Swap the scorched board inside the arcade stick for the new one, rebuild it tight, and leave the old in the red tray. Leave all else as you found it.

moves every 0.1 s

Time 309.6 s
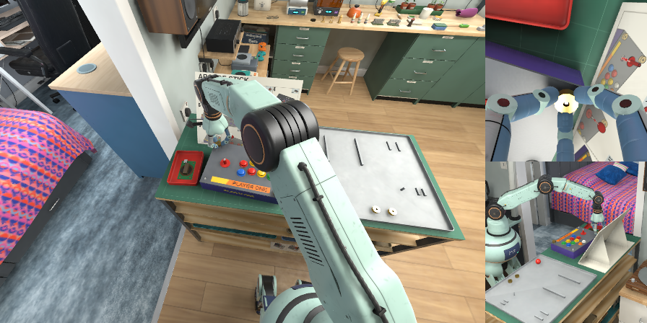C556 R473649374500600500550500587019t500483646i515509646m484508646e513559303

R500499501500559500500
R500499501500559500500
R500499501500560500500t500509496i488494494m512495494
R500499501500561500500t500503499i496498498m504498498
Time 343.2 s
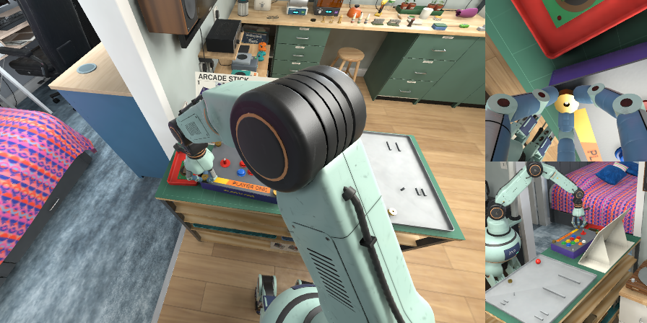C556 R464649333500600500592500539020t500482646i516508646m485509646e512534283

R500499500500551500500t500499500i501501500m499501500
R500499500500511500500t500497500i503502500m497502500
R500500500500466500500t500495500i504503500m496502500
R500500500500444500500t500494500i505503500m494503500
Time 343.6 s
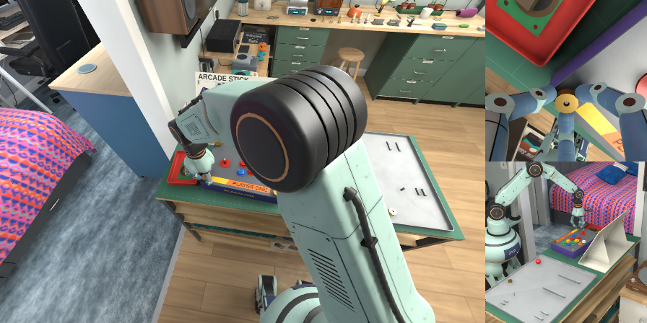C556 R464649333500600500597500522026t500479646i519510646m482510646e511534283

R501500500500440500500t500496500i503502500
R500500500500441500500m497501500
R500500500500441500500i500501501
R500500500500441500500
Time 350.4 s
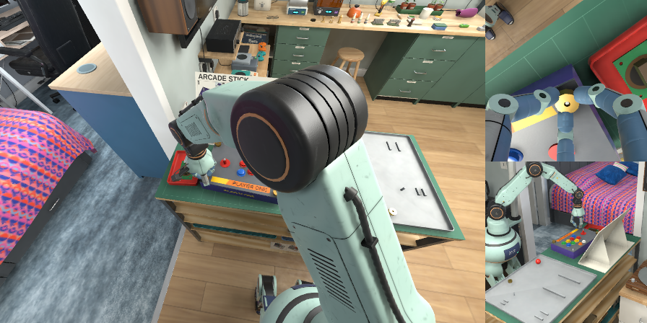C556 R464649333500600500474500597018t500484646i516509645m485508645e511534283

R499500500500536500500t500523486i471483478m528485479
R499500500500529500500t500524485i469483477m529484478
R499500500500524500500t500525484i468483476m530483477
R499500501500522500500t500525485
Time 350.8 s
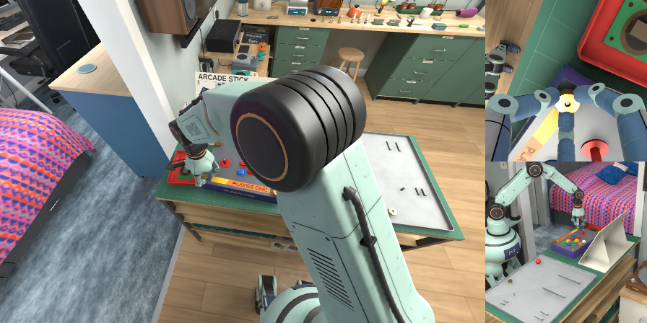C556 R464649333500600500520500598018t500484645i516508645m486509645e511535283

R499500501500521500500
R499500501500521500500
R499500501501520500500
R500500501501515500500i466486476m527480478
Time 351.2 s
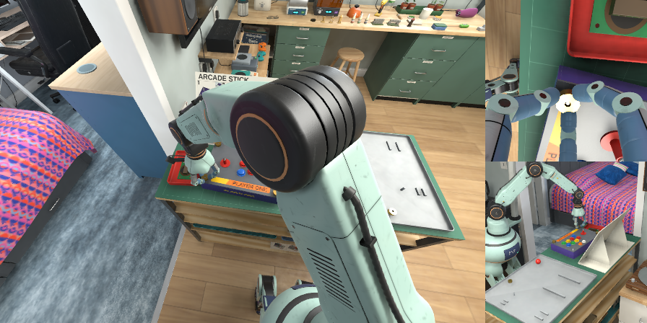C556 R464649333500600500549500587018t500484645i517505645m488511645e511534283

R500500501500510500500
R500500501500508500500t500522487i468491480m524478480
R500500500500507500500t500520489i471494483m521479483
R501500500500507500500t500518490i473497485m519479485
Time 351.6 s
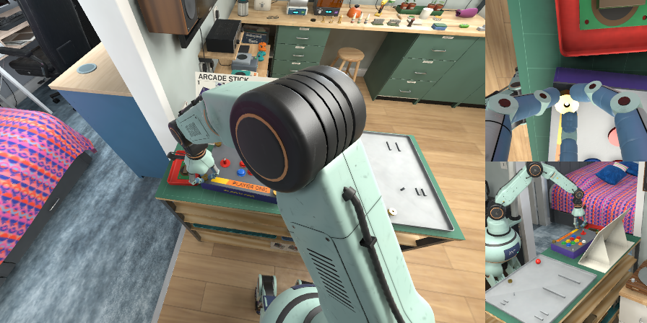C556 R464649333500600500560499580017t500484645i517504645m487512645e511535283

R501500500500508500500t500521488i469495482m521477481
R501500500500513500500t500523486i466494478m524475478
R501500500500517500500t501525485i465494477m525474476
R501500500500515500500m525473476
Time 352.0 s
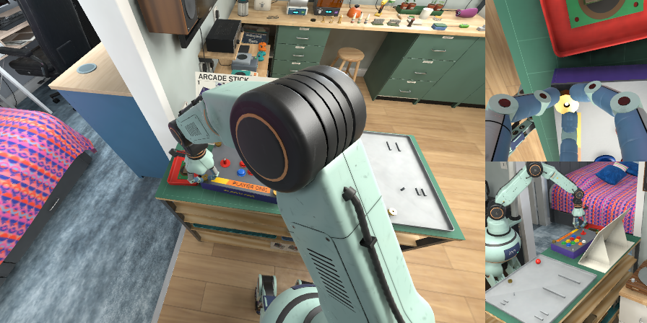C556 R464649333500600500573500568017t500484645i516503645m488512645e511535283

R501500500500511500500t501524485i464495477
R501500500500509500500t501524485i464496477m524472476
R501500500500508500500
R500500500500498500500t501524485i464497477m523471476
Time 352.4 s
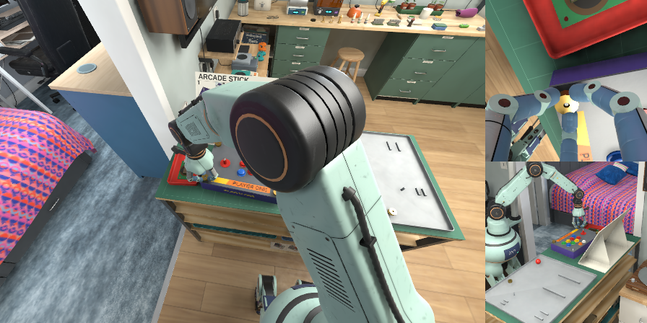C556 R464649333500600500582500557017t500484645i516503645m487512645e511535283

hold
Rt501524485i464498477m523470475
hold
Rt501524485i464499477m523469475
Rt501516492i474499487m518478485
Rt500504499i494500498m504494498
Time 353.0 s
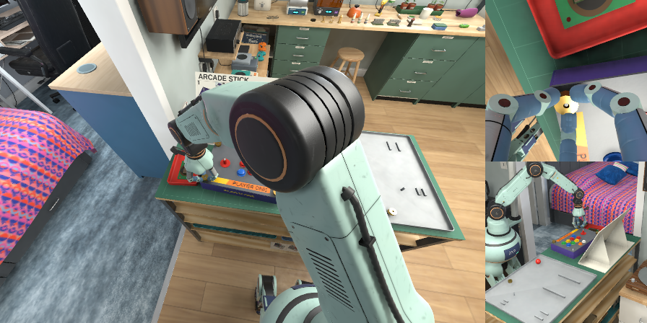C556 R463649333500600500579499561018t500484645i516504645m486512645e511535283

Rt500498500i501500500m499501500
Rt500497500i503502500m497501500
Rt500496500i503503500m496502500
Rt500497500m497501500
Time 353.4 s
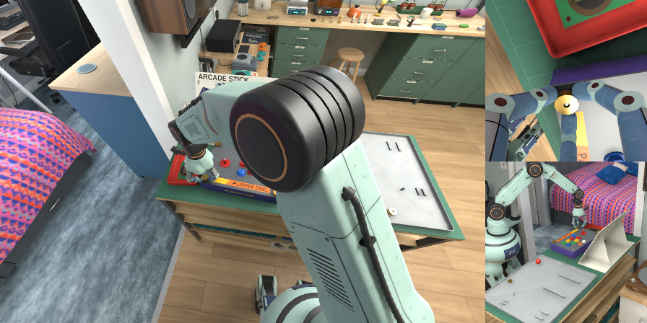C556 R464649333500600500579500561026t500480646i519506645m483514646e511535283

hold
Rt500498500i501503500m498500500
Rt500497501i502504501m497499501
Rt500497501i502505501m497499501
R501498500500499500500
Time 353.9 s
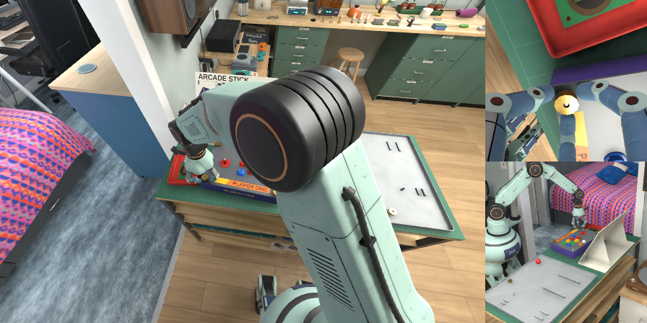C556 R464649333500600500579500561031t500476646i521510646m480513646e511535283

R502491500500497500500t500498500m498499500
R507486499500495500500
R520487496500492500500
R536491494500489500500
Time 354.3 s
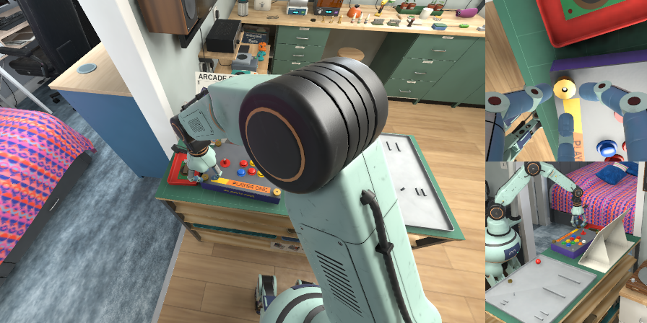C556 R468645332500600500574499567034t500475646i522512646m478512646e515531281

R550495493500488500500
R559498491500488500500
R563500490500489500500
R563500490500489499500
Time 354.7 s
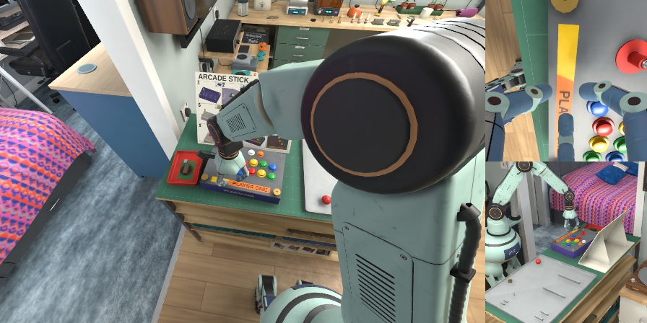C556 R492644329499600501562500579034t500475646i522512646m478512646e528522276

R563500490500488499500
R562500490499488499500
R563500490499489499500
R563500490500489499500
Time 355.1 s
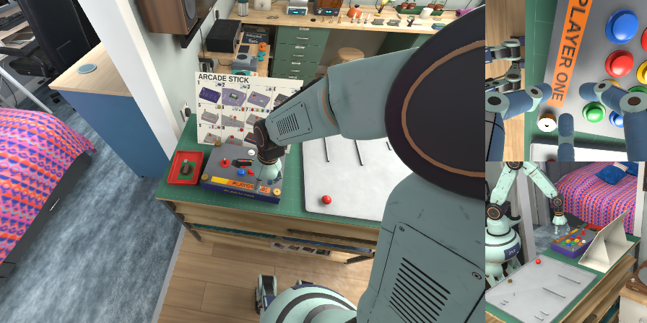C556 R519644324499600500547500588034t500474646i522512646m478512646e541516271

R563500491500488499500
R562500491500488499500
R562502491500489498500
R564504490500489498500
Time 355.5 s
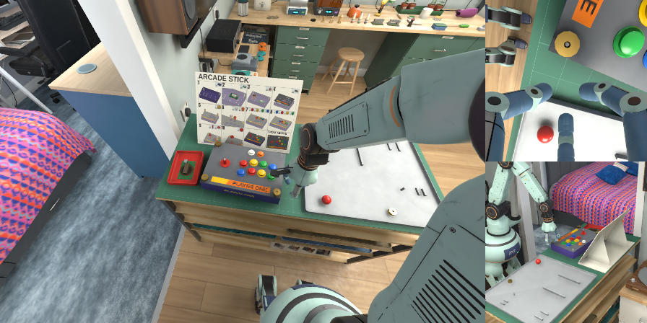C556 R546644320499600501531500595034t500474646i522512646m478512646e551513267

R563505490499489499500
R563506491499488499500
R563507491500488499500
R564507490500489498500
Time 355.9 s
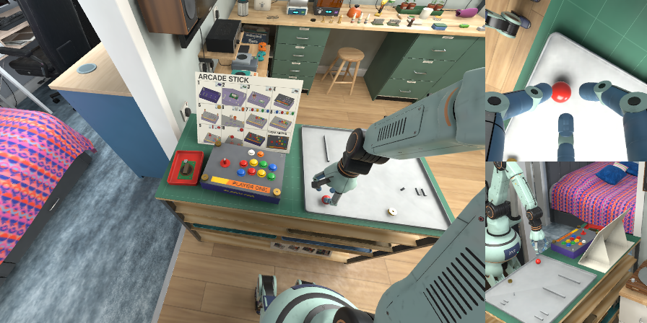C556 R573646316499600500513500599034t500474646i522512646m478512646e560514267

R564507490500489498500
R564507491500488499500
R564507491500488499500
R563507491500489498500
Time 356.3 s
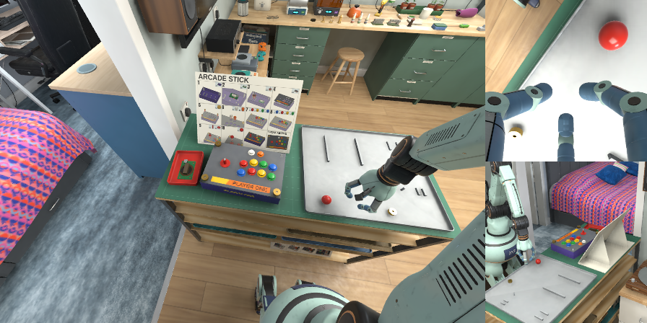C556 R600649311499600500496500600034t500474646i522512646m478512646e572517269

R564507490499489498500
R560506491499488499500
R551506492500488499500
R540506494500489499500
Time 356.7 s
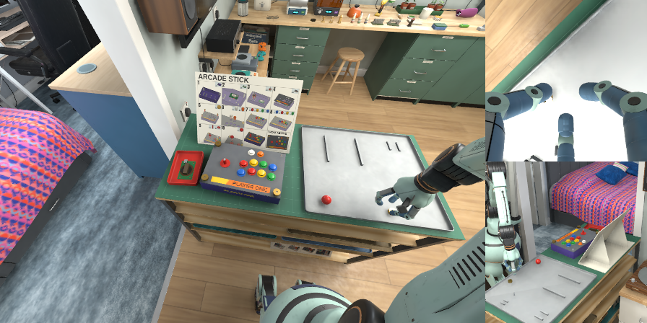C556 R625652307499600500478500598034t500474646i522512646m478512646e584522270

R527506496500492499500
R516505499500494499500
R507503500
hold
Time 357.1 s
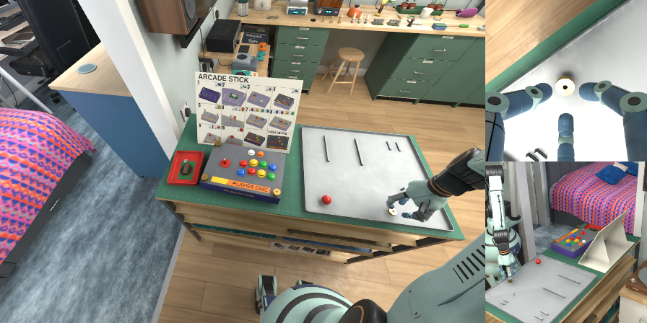C556 R633654306500600500469500595034t500474646i522512646m478512646e590525271

hold
R500506500500498500500
R499512499500495500500
R499514499500491500500
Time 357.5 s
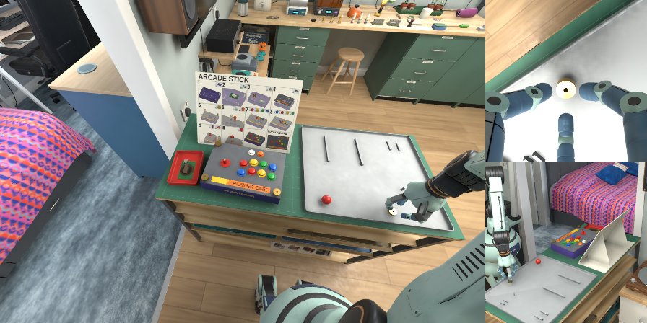C556 R633657306500600500466500594034t500474646i522512646m478512646e591527272

R500513500500489499500
R500512500500491499500
R499510500500494500500t500505500i496499500m504498500
R500507500500496500500
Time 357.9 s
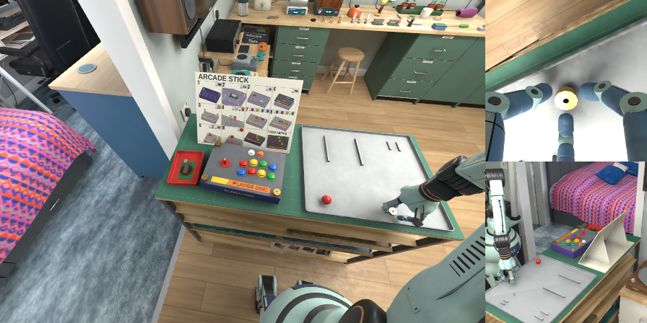C556 R633662306500600500454500589033t500476646i521512646m479512646e593529274

R500504500m504498500
Rt500505500i497498500m504498500
Ri497498500m504498500
Ri497498500
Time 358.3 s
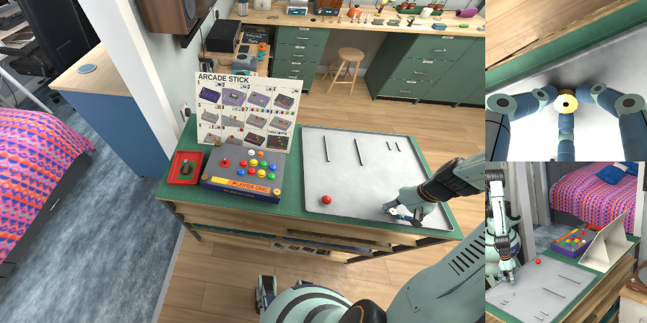C556 R633663306500600500452501588023t500481647i517510646m483510647e593530275

Rt500502499i497498499m504497498
R500499500500499500500t500506497i493496496m508495495
R500492500500493500500t500509495i489494494m512493493
R498483501500486500500
